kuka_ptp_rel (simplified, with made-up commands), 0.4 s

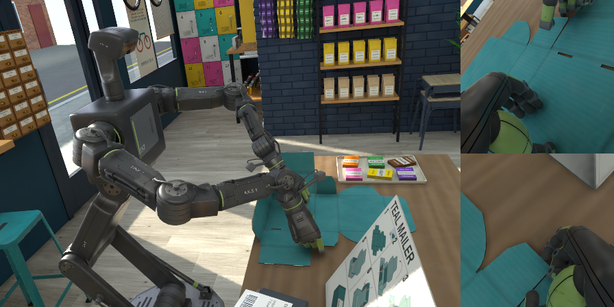R joints 69 26 -79 65 54 -70 124, 648 -153 835, 23 54 -81, 34 -82 -46, 28, tips 16 18 106, 16 79 109, 6 44 75, -10 41 66, -21 39 59. L joints 87 20 -112 84 56 -41 57, 563 11 838, 1 1 -100, -88 48 0, 47, tips 14 -15 125, 21 -77 125, 4 -78 125, -12 -78 122, -28 -80 109. Torso joints 412. Base. Camera 662 -1068 1523, -24 89 -40, 97 21 -12

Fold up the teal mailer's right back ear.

R: PTP_REL {A1 2.76, A2 -1.36, A3 -1.85, A4 0.85, A5 -0.11, A6 -3.13, A7 2.75}
R: GRIP(13.4)
R: SET_index({index_x 1.1, index_y -3.6, index_z -1.2})
L: PTP_REL {A1 -0.14, A2 -0.01, A3 -0.04, A4 -0.11, A5 -0.13, A6 0.13, A7 0.04}
L: GRIP(32.0)
SET_torso({t1 1.2})
